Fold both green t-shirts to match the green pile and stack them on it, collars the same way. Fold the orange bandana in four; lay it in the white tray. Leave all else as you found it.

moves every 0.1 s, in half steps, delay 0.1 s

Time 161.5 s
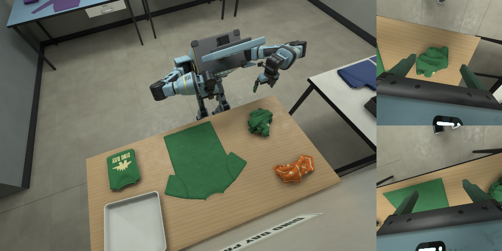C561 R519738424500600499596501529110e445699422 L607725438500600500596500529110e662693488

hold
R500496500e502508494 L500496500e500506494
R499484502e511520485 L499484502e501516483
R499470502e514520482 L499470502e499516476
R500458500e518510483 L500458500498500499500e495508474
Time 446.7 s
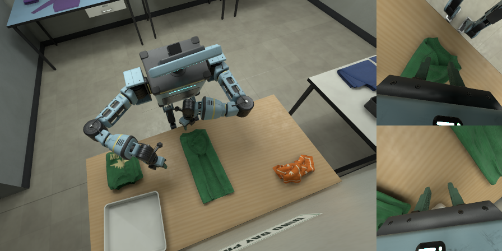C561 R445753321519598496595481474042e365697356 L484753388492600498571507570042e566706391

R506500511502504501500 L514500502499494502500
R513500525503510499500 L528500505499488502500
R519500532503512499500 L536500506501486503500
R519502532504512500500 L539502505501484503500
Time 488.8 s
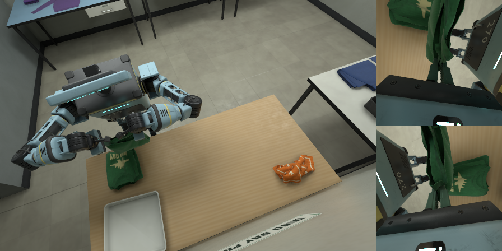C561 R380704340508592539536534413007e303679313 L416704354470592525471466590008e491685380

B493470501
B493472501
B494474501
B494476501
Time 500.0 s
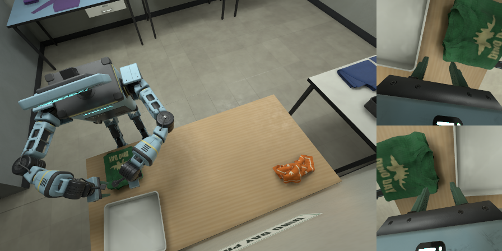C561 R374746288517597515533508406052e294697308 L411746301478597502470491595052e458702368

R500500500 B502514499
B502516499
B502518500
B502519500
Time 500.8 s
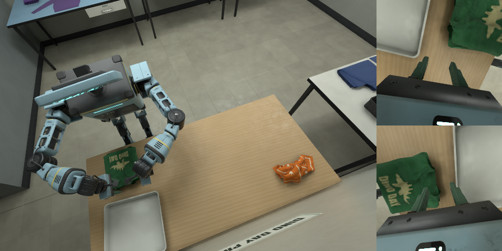C561 R391746292517597515533508406052e310697312 L428746304478597502470491595052e474702371

B503526499
B503527500
B504529500
B504530499
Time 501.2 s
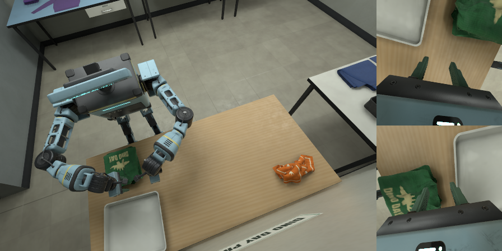C561 R401746294517597515533508406052e321697315 L438746307478597502470491595052e486702374

B504531499
B504532500
B504533500
B504534499
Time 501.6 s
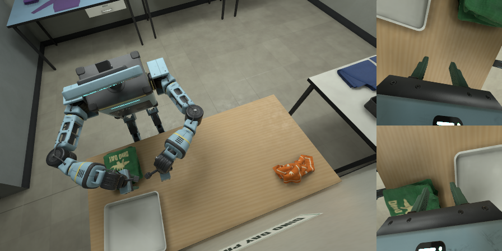C561 R415746298517597515532508406052e335697318 L452746310478597502470491595052e500702377

B505535499
B505536500
B505537500
B505537499
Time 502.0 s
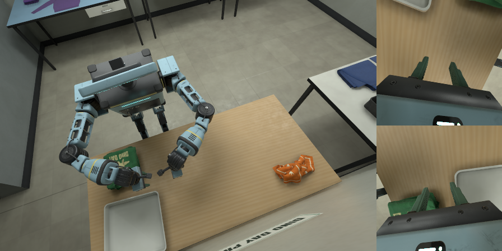C561 R431746301517597515532508406052e350697322 L467746313478597502470491595052e515702380

B505538499
B505539499
B505539499
B505539500
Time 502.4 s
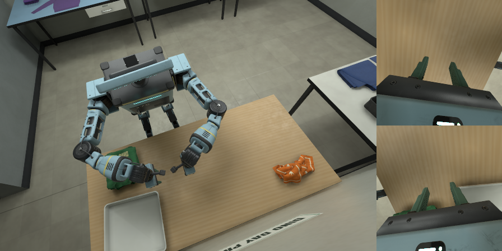C561 R447746305517597515532508406052e366697326 L484746317478597502470491595052e532702384

B505540500
B505541499
B505541499
B505541499
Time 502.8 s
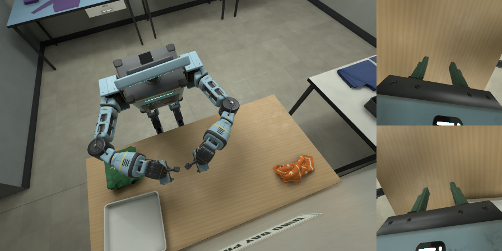C561 R466746309517597515532508406052e384697330 L503746321478597502471491595052e549702387

B505540500
B505540500
B505540499
B505541499
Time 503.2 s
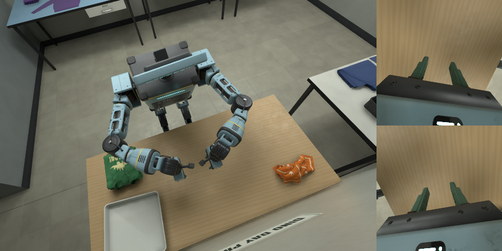C561 R481746312517597515532508406052e401697334 L518746324478597503471491595052e567702391

B505540499
B505540500
B505540500
B505539499
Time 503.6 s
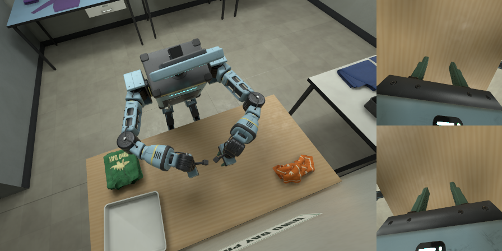C561 R499746316517597515532508406052e418697338 L535746328478597503471491595052e584702395

B505538499
B505538499
B505537499
B505536500
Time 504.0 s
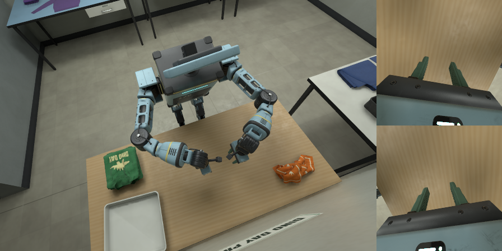C561 R515746319517597514531508405052e434697341 L552746331478597503471491595052e600702398

B504536500
B504535499
B504534499
B504533500
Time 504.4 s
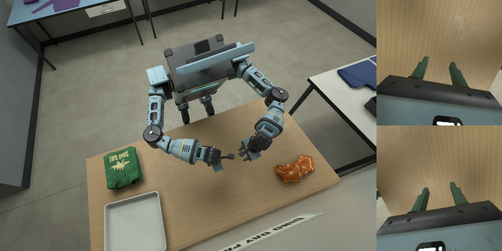C561 R530746323517597514531508405052e449697345 L566746335478597503471491595052e615702401

B504532500
B504531499
B504530499
B504528500
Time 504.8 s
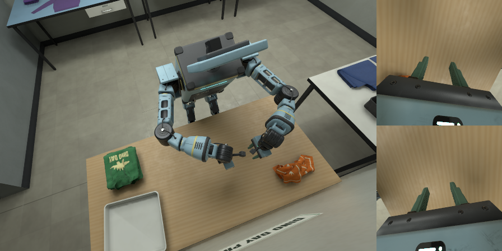C561 R543746326517597514531508405052e463697348 L580746337478597503471491595052e629702404

B504527500
B503526500
B503525499
B503523499
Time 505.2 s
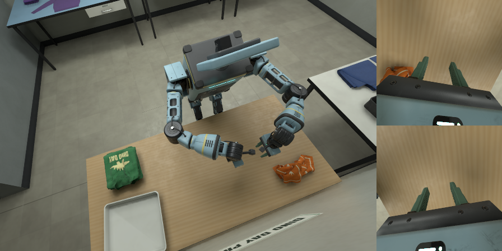C561 R555746328517597514531508405052e474697350 L592746340478597503472491595052e640702406

B503522500
B503520500
B502519500
B502517500
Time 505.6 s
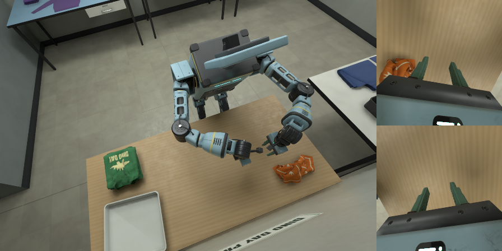C561 R563746330517597514531509405052e483697352 L600746341478597503472491595052e649702408

B502516500
B502514499
B501512499
B501510500
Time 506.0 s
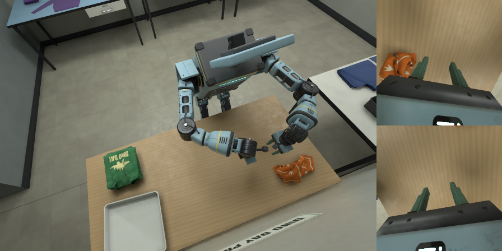C561 R569746331517597514531509405052e489697353 L606746343478597503472491595052e655702409

L499500502498500499500 B501509500
L500500500 B501507500
B501506500
B501504500
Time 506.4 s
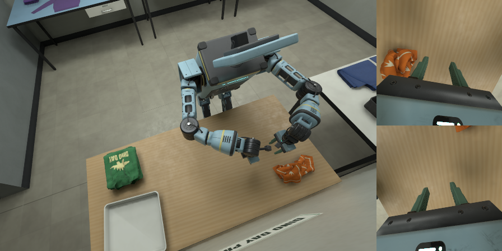C561 R572746332517597514531508405052e492697354 L609746343478597502472492596052e659702410

hold
hold
B500501500
B500502500
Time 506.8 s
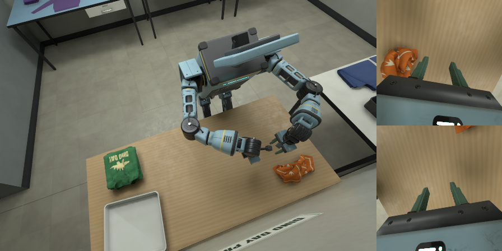C561 R572746332517597514531508405052e493697354 L610746343478598502472492596052e659702410

B500503500
B500504500
B501505500
B501505500
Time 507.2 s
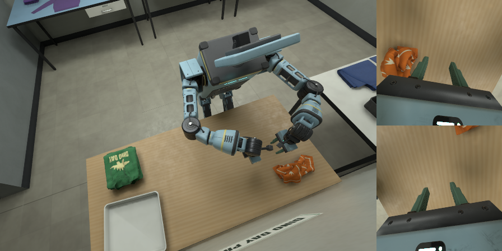C561 R574746332517597514531508405052e494697354 L611746344478598502472492596052e661702410

B501506500
B501507500
B501507500
B501508500
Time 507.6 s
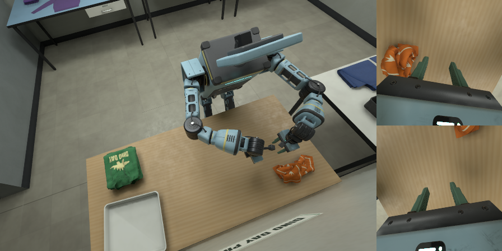C561 R577746333517597514531508405052e497697355 L614746344478597502472492596052e664702411

B501509500
B501509500
B501509500
B501510500
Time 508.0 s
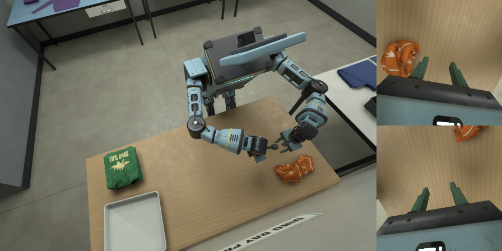C561 R581746334517597514531508405052e501697356 L618746345478597502472492596052e667702412

B501510499
B501511499
B502511500
B502511500
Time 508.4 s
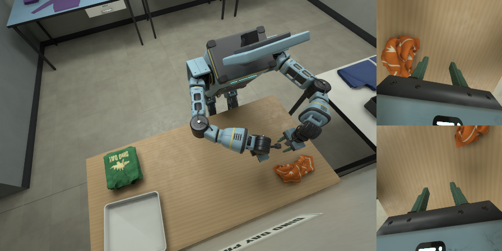C561 R585746335517597514531508405052e506697357 L622746346478597502472492596052e672702412

B501510500
B501510500
B501510500
B501510500
